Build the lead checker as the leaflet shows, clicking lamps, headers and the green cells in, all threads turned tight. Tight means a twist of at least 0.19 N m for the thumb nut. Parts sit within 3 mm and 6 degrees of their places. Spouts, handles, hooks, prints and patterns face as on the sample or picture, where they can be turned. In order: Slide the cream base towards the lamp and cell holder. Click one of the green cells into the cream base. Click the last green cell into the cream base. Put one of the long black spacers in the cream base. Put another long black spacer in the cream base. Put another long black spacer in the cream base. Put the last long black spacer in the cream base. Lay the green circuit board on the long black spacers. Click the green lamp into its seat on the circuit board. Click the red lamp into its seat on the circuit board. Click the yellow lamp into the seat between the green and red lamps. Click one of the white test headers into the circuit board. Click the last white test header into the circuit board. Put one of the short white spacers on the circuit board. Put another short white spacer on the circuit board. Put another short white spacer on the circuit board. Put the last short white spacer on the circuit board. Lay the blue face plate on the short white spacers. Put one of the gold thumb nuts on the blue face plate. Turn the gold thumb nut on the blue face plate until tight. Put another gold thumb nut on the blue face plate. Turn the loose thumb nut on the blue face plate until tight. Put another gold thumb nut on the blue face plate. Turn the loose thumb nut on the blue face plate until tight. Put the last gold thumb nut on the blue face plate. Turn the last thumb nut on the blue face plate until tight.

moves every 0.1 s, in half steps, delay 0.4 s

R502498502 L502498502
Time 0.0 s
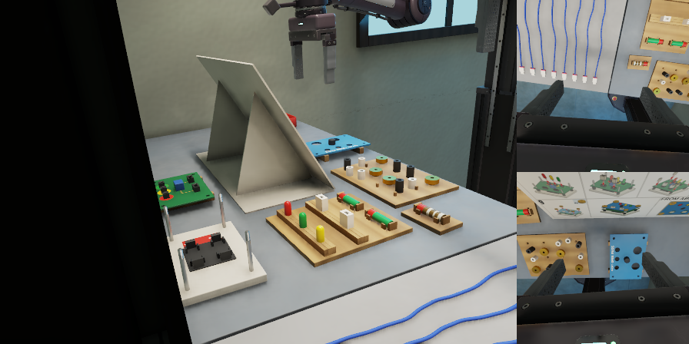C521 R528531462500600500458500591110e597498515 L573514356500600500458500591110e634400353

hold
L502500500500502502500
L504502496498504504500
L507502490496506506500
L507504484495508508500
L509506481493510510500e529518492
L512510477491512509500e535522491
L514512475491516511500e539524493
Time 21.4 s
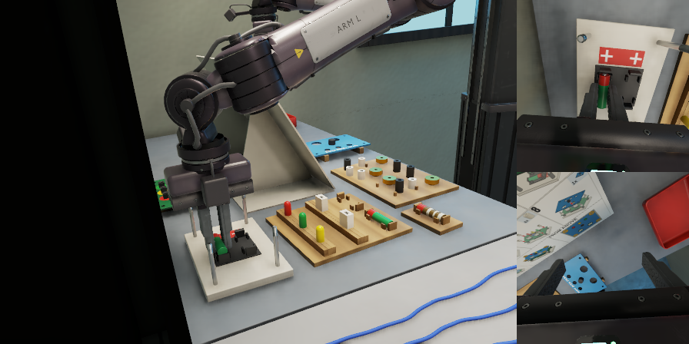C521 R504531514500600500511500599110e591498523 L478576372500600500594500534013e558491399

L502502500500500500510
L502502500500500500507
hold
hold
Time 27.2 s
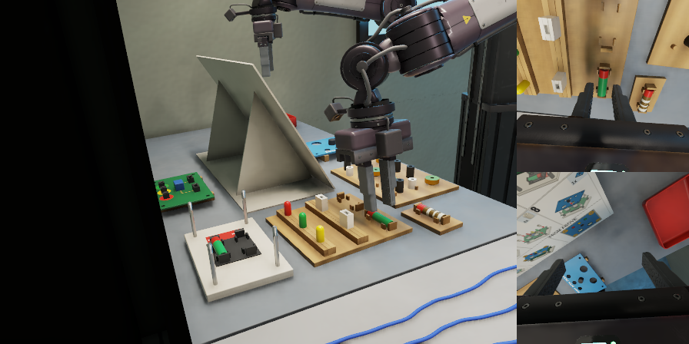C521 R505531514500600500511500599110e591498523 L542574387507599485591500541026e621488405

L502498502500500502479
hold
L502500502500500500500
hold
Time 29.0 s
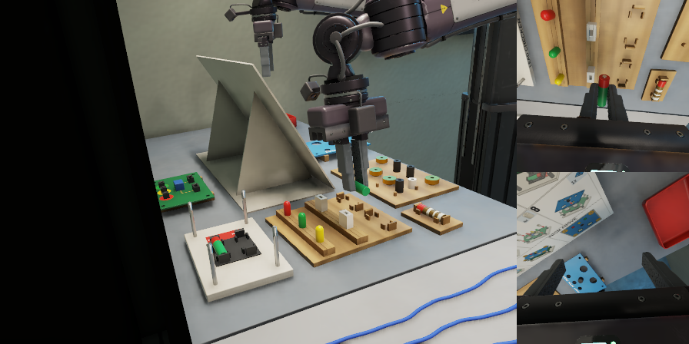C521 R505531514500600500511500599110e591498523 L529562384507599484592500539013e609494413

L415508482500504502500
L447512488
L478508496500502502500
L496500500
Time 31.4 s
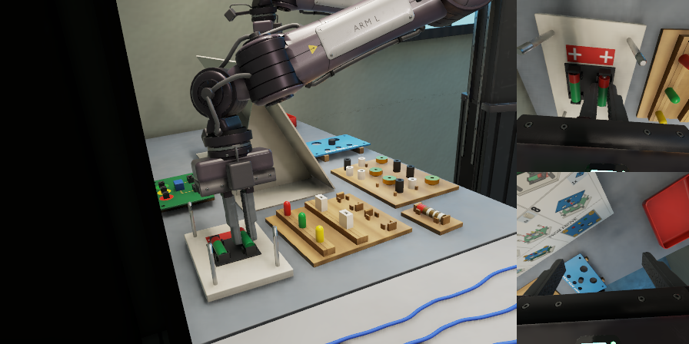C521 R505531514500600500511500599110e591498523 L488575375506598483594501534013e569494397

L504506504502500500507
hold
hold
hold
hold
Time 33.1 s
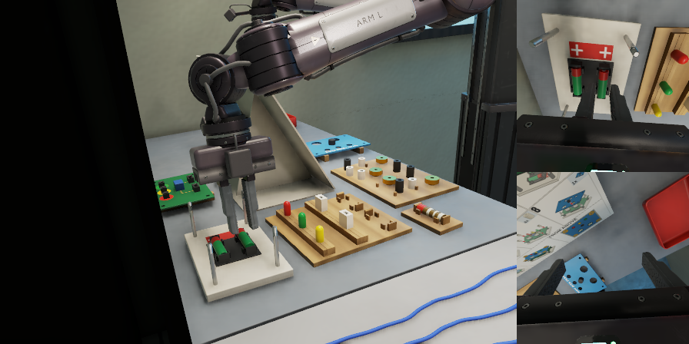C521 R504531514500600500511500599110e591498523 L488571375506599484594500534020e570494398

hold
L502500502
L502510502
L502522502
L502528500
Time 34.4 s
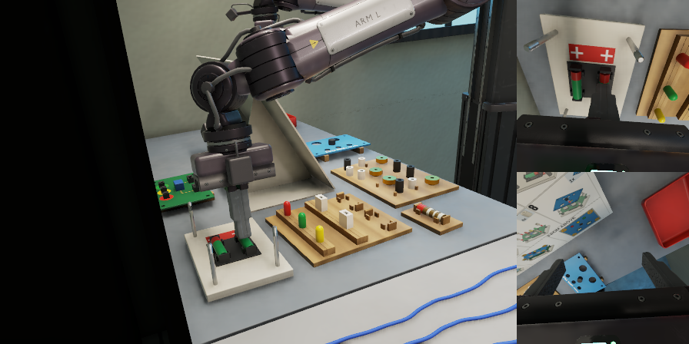C521 R505531514500600500511500599110e591498523 L488574375505598483594501534000e568493397

L506422502500500502527
L515422509500506502500
L527434516502512500500
L548454528504520500500
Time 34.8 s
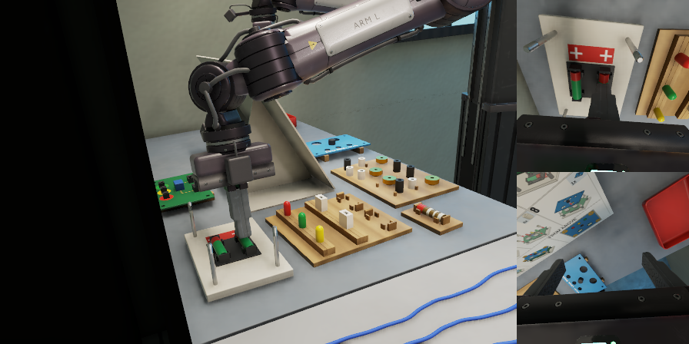C521 R504532514500600500511500599110e591498523 L488573376506598484594500534000e569494398

L573474541506526500500
L594492553506530500500
L604506558506532500500
L608516560506532498500
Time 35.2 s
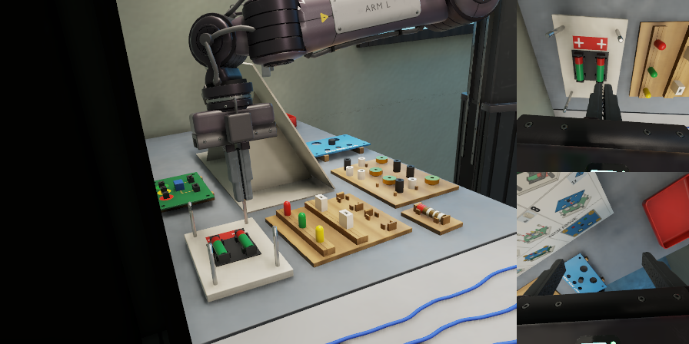C521 R505531514500600500511500599110e591498523 L490557377504599484596501529009e574496403

L606520560506532498500
L602524560508534499500
L602528558508534499500e603462487
L602530556508532499500
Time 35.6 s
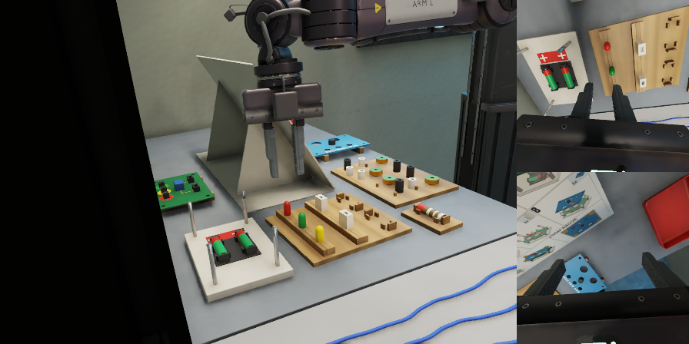C521 R504531514500600500511500599110e591498523 L512555389500599488600501505027e598498417

L602530556506532498500
L598530555506532498500
L594528553508528497500e551430411
L573522541506522496500e528448440
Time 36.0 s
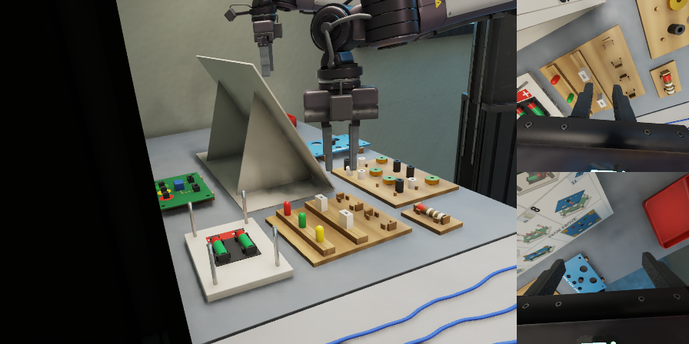C521 R504531514500600500511500599110e591498523 L532560400499600493598500482027e615492416

L548512528504516498500e513466459
L525504514e505484480
Le502496496
L502500502
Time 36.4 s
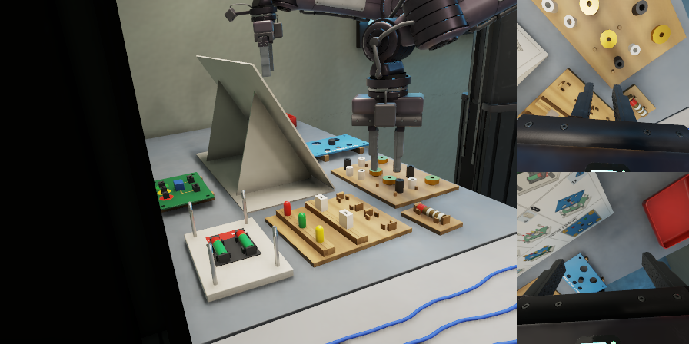C521 R505531514500600500511500599110e591498523 L553567411499600498592500460027e632477396

hold
L502502500
L500516500
L498532500500500500495
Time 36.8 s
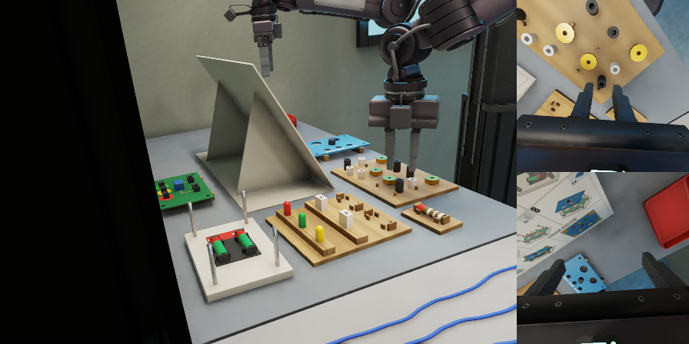C521 R504531514500600500511500599110e591498523 L560568415500600500588500453027e634472390

L496538500
L500534500
L502518500
hold
hold
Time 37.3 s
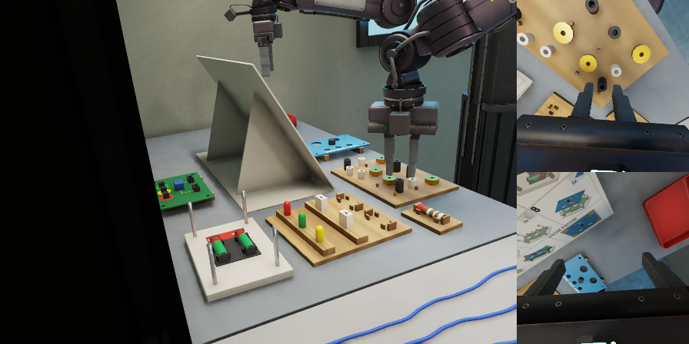C521 R505531514500600500511500599110e591498523 L559572415500600500589500453027e632473389

L502500502500500502478
hold
hold
hold
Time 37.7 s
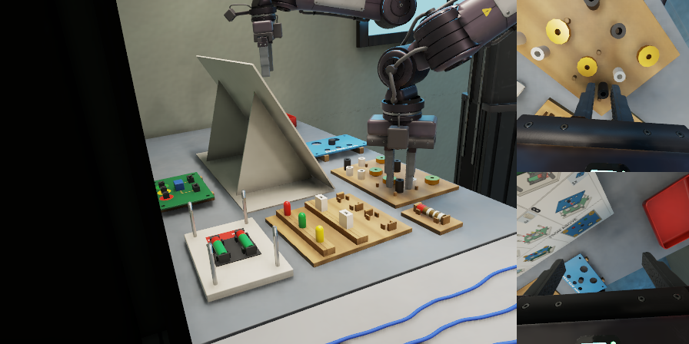C521 R504531514500600500511500599110e591498523 L559577415500600500589500453022e629475388

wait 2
L502476500
L502452500e521492518
L498450498498500500500e522494524
L488458493496498500500
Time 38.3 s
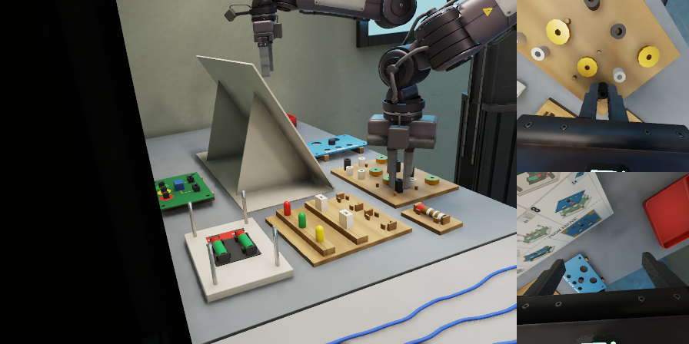C521 R504531514500600500511500599110e591498523 L559577415500600500589500453013e629474387

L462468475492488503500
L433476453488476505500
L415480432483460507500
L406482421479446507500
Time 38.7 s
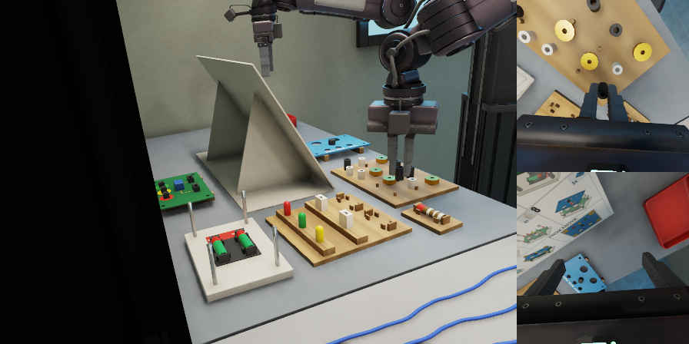C521 R504531514500600500511500599110e591498523 L559569414500600500589500453013e633473390

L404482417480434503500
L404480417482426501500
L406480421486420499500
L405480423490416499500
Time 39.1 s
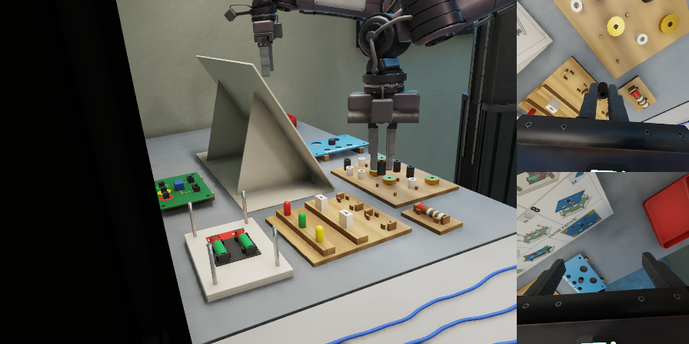C521 R504531514500600500511500599110e591498523 L546564405497600491596500470014e629480398

L405484427496416500500
L403486427502416502500
L401490429505420508500
L399494428507426515500
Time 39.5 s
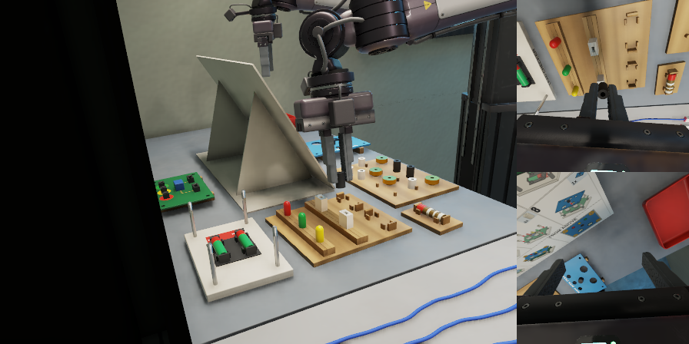C521 R504531514500600500511500599110e591498523 L524560387506598479597500525013e608494407

L401498427507434519500
L407500429506442523500
L428502443504456522500
L453502460503472518500
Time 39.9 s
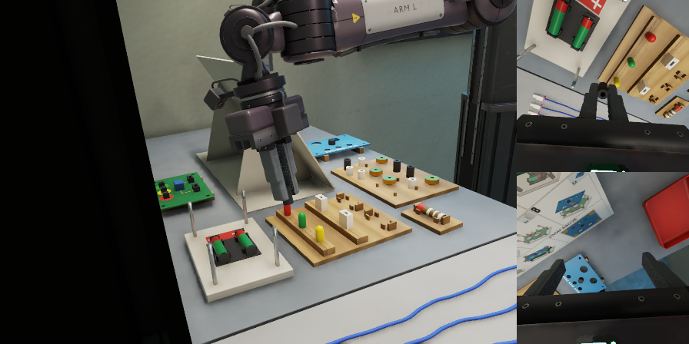C521 R504532514500600500511500599110e591498523 L502558371516598488563499578013e579498407

L478500478499486512500
hold
hold
hold
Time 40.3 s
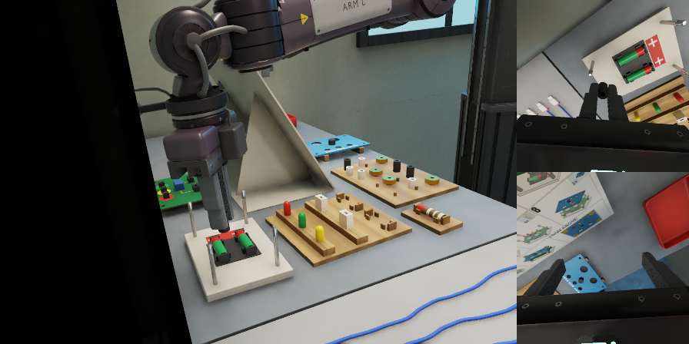C521 R504532514500600500511500599110e591498523 L482558357505600500524499597013e558492402

hold
hold
L502496500
hold
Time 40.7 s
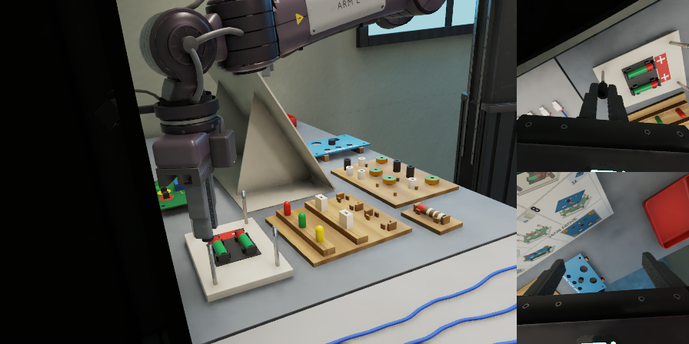C521 R505531514500600500511500599110e591498523 L478559354500600500517500598013e556491401

L502496500
hold
hold
hold
